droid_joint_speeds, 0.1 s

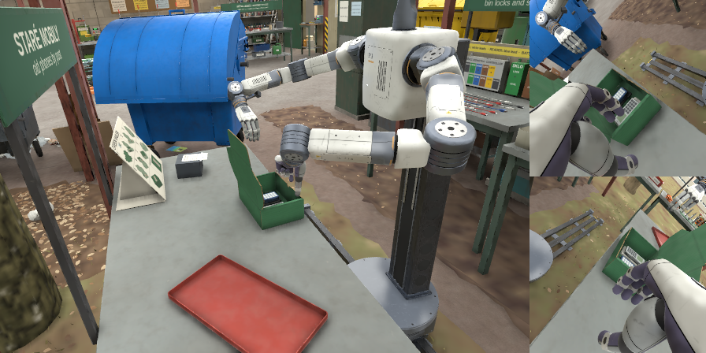R joints 58 58 -66 69 121 -87 -100, 509 -357 966, -3 14 -99, -22 96 14, 52, tips 15 13 124, 21 80 125, 4 80 126, -13 80 121, -28 83 109. L joints 58 57 -61 90 116 -77 -76, 498 234 1021, -2 -14 -99, 17 98 -14, 54, tips 15 -12 124, 24 -81 126, 6 -81 126, -10 -41 65, -21 -39 59. Torso joints 799. Base. Camera 760 1092 1499, -18 -88 -45, -97 23 -6

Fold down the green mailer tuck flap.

[0.00, -0.01, 0.00, -0.01, 0.00, 0.00, 0.00, 0.46, 0.000, 0.000, 0.000, 0.000, 0.000, 0.000, 0.000, 0.000, 0.000, 0.000, 0.000, 0.000, 0.000, 0.000, 0.000, 0.00, -0.01, 0.00, -0.02, 0.00, -0.01, -0.01, 0.44, 0.000, 0.000, 0.000, 0.000, 0.000, 0.000, 0.000, 0.000, 0.000, 0.000, 0.000, 0.000, 0.000, 0.000, 0.000, 0.000, 0.020, -0.212, 0.36]
